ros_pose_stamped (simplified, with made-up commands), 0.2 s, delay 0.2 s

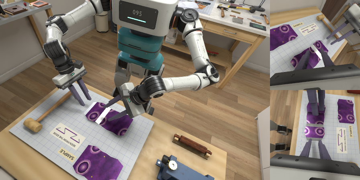R 547 -76 925, 7 38 -92, 99 -16 1, 31. L 565 66 946, 20 -61 -77, -57 -71 41, 49. Base. Camera 847 256 1491, -63 -19 -75, -39 92 9
right_pose: {position: {x: 0.5466, y: -0.0763, z: 0.9248}, orientation: {x: -0.745, y: -0.637, z: -0.154, w: 0.124}}
right_gripper: {position: 0.0311}
left_pose: {position: {x: 0.5652, y: 0.0655, z: 0.9456}, orientation: {x: 0.905, y: -0.259, z: 0.189, w: 0.281}}
left_gripper: {position: 0.0485}
base: {forward: 0.0000, left: 0.0000, turn_left: 0.000}

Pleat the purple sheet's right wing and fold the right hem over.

right_pose: {position: {x: 0.5460, y: -0.0966, z: 0.9163}, orientation: {x: -0.725, y: -0.662, z: -0.140, w: 0.131}}
left_pose: {position: {x: 0.5642, y: 0.0531, z: 0.9354}, orientation: {x: 0.913, y: -0.223, z: 0.190, w: 0.285}}
